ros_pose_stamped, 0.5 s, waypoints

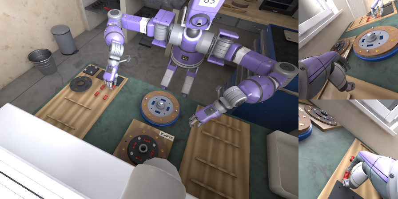R 467 -344 29, 0 0 -100, 100 2 0, 14, tips 15 26 124, 15 65 125, 7 44 73, -10 41 65. L 522 188 72, 0 0 -100, -69 72 0, 43, tips 14 -18 124, 23 -75 126, 6 -76 126, -10 -40 66. Base. Camera 960 51 730, -57 -17 -80, -39 92 7
right_pose: {position: {x: 0.4673, y: -0.3440, z: 0.0289}, orientation: {x: 0.698, y: 0.716, z: 0.000, w: 0.003}}
right_gripper: {position: 0.0136}
right_thumb: {thumb_x: 0.0149, thumb_y: 0.0258, thumb_z: 0.1243}
right_index: {index_x: 0.0149, index_y: 0.0653, index_z: 0.1253}
right_middle: {middle_x: 0.0067, middle_y: 0.0435, middle_z: 0.0734}
right_ring: {ring_x: -0.0099, ring_y: 0.0405, ring_z: 0.0655}
left_pose: {position: {x: 0.5216, y: 0.1878, z: 0.0725}, orientation: {x: -0.374, y: 0.928, z: 0.002, w: 0.001}}
left_gripper: {position: 0.0426}
left_thumb: {thumb_x: 0.0144, thumb_y: -0.0180, thumb_z: 0.1243}
left_index: {index_x: 0.0233, index_y: -0.0754, index_z: 0.1256}
left_middle: {middle_x: 0.0063, middle_y: -0.0759, middle_z: 0.1257}
left_ring: {ring_x: -0.0101, ring_y: -0.0403, ring_z: 0.0660}
base: {forward: 0.0000, left: 0.0000, turn_left: 0.000}

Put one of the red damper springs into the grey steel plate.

right_pose: {position: {x: 0.4672, y: -0.3440, z: 0.0458}, orientation: {x: 0.699, y: 0.716, z: 0.001, w: 0.003}}
right_gripper: {position: 0.0000}
right_thumb: {thumb_x: 0.0158, thumb_y: 0.0347, thumb_z: 0.1228}
right_index: {index_x: 0.0168, index_y: 0.0577, index_z: 0.1238}
right_middle: {middle_x: 0.0067, middle_y: 0.0436, middle_z: 0.0682}
right_ring: {ring_x: -0.0099, ring_y: 0.0406, ring_z: 0.0602}
left_pose: {position: {x: 0.5217, y: 0.1880, z: 0.0724}, orientation: {x: -0.374, y: 0.928, z: 0.002, w: 0.001}}
left_gripper: {position: 0.0432}
left_thumb: {thumb_x: 0.0145, thumb_y: -0.0183, thumb_z: 0.1243}
left_index: {index_x: 0.0233, index_y: -0.0760, index_z: 0.1256}
left_ring: {ring_x: -0.0101, ring_y: -0.0403, ring_z: 0.0661}
base: {forward: -0.0001, left: 0.0000, turn_left: 0.000}
